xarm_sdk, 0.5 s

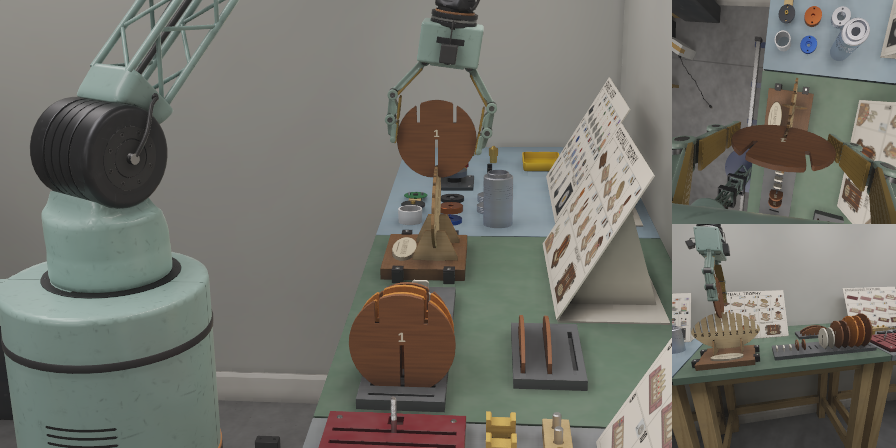R 736 -432 228, -1 15 -99, -1 -99 -15, 156. Base. Camera -1321 -517 700, 95 13 -29, 13 -99 -3
arm.set_servo_cartesian([735.9, -432.2, 228.4, -171.6, 0.5, -0.6])
arm.set_gripper_position(756)
base.move(0.0, 0.0, 0.0)

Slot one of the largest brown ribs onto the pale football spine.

arm.set_servo_cartesian([735.7, -431.7, 152.3, -171.8, 0.3, -0.6])
arm.set_gripper_position(710)
